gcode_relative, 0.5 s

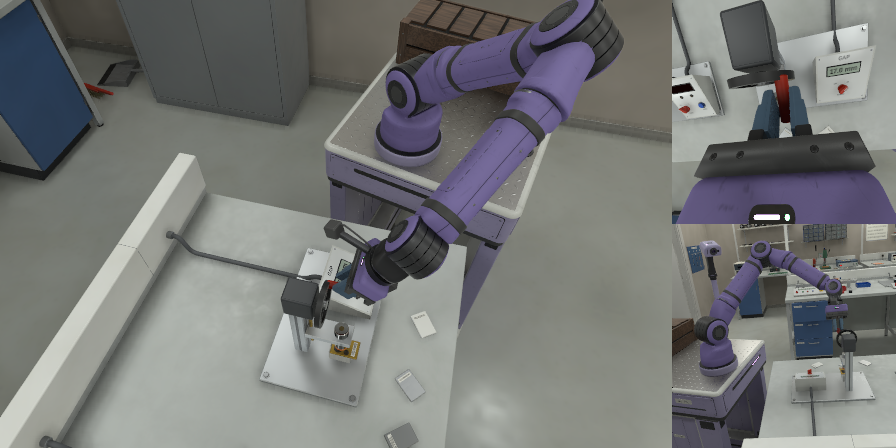R 815 33 279, 14 -55 -82, -97 -23 -2, 16. Camera 1185 212 1002, -53 -29 -80, -47 88 0

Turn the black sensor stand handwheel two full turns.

G91 G1 X1.4 Y0.9 Z-48.9 A0.0 B0.0 C0.0 S13.9
